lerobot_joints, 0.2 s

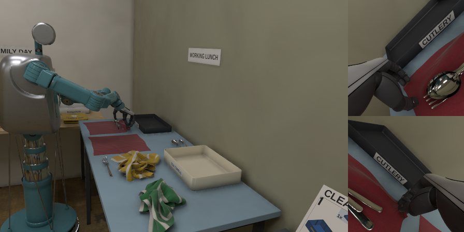R joints 69 14 -82 80 29 -72 72, 569 -30 35, 0 0 -100, 100 0 0, 0, tips 15 40 125, 21 49 125, 5 49 125. L joints 35 26 -32 93 18 -72 32, 562 217 15, 1 0 -100, -100 0 -1, 40, tips 14 -18 124, 21 -73 125, 4 -74 125. Torso joints 344. Base. Camera 160 -1744 551, 38 89 -24, 92 -38 5
{"right_j1.pos": 68.6, "right_j2.pos": 13.8, "right_j3.pos": -82.2, "right_j4.pos": 79.6, "right_j5.pos": 29.3, "right_j6.pos": -72.1, "right_j7.pos": 71.7, "right_grip.pos": 0, "right_thumb_x.pos": 14.8, "right_thumb_y.pos": 40.4, "right_thumb_z.pos": 124.9, "right_index_x.pos": 21.5, "right_index_y.pos": 49.4, "right_index_z.pos": 125.4, "right_middle_x.pos": 5.1, "right_middle_y.pos": 48.9, "right_middle_z.pos": 124.9, "left_j1.pos": 34.7, "left_j2.pos": 25.9, "left_j3.pos": -32.1, "left_j4.pos": 92.9, "left_j5.pos": 17.7, "left_j6.pos": -72.3, "left_j7.pos": 31.8, "left_grip.pos": 42, "left_thumb_x.pos": 14.5, "left_thumb_y.pos": -18.5, "left_thumb_z.pos": 123.9, "left_index_x.pos": 21.1, "left_index_y.pos": -73.3, "left_index_z.pos": 125.4, "left_middle_x.pos": 3.8, "left_middle_y.pos": -74.1, "left_middle_z.pos": 125.3, "t1.pos": 344.1, "forward.pos": 0.0, "left.pos": 0.0, "turn_left.pos": 0.0}

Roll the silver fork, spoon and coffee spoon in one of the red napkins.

{"right_j1.pos": 68.6, "right_j2.pos": 13.7, "right_j3.pos": -82.2, "right_j4.pos": 79.5, "right_j5.pos": 29.3, "right_j6.pos": -72.1, "right_j7.pos": 71.7, "right_grip.pos": 0, "right_thumb_x.pos": 18.1, "right_thumb_y.pos": 68.9, "right_thumb_z.pos": 111.6, "right_index_x.pos": 18.6, "right_index_y.pos": 29.9, "right_index_z.pos": 115.5, "right_middle_x.pos": 5.0, "right_middle_y.pos": 40.6, "right_middle_z.pos": 120.4, "left_j1.pos": 34.7, "left_j2.pos": 25.8, "left_j3.pos": -32.2, "left_j4.pos": 92.4, "left_j5.pos": 17.8, "left_j6.pos": -72.2, "left_j7.pos": 31.7, "left_grip.pos": 34, "left_thumb_x.pos": 15.5, "left_thumb_y.pos": -22.5, "left_thumb_z.pos": 124.9, "left_index_x.pos": 21.1, "left_index_y.pos": -68.3, "left_index_z.pos": 125.4, "left_middle_x.pos": 3.8, "left_middle_y.pos": -69.1, "left_middle_z.pos": 125.3, "t1.pos": 343.9, "forward.pos": 0.0, "left.pos": 0.0, "turn_left.pos": 0.0}
